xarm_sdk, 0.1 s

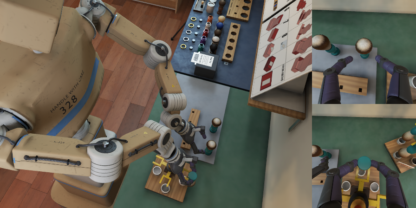R 557 -57 144, 58 -2 -81, -2 -100 1, 27, tips 0 -22 145, 0 22 146. L 570 117 84, 65 12 -75, 16 -99 -1, 56, tips 0 37 146, 0 -36 147. Base. Camera 506 -417 1151, -16 52 -84, 95 33 2
right.set_servo_cartesian([556.5, -56.9, 143.6, 179.6, -35.7, -0.8])
right.set_gripper_position(184)
right.move_thumb(0.0, -21.6, 145.5)
right.move_index(0.0, 22.3, 146.2)
left.set_servo_cartesian([569.9, 116.7, 84.3, -179.3, -41.5, 8.9])
left.set_gripper_position(377)
left.move_thumb(0.0, 36.6, 145.6)
left.move_index(0.0, -35.9, 146.7)
base.move(0.0, 0.0, 0.0)

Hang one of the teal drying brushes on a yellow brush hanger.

right.set_servo_cartesian([540.8, -55.4, 143.8, 179.1, -35.0, -1.0])
right.set_gripper_position(83)
right.move_thumb(0.0, 8.7, 130.8)
right.move_index(0.0, -19.8, 122.7)
left.set_servo_cartesian([588.7, 118.1, 64.3, -179.7, -41.7, 9.0])
left.set_gripper_position(378)
left.move_index(0.0, -36.8, 146.2)
base.move(0.0, 0.1, 0.0)
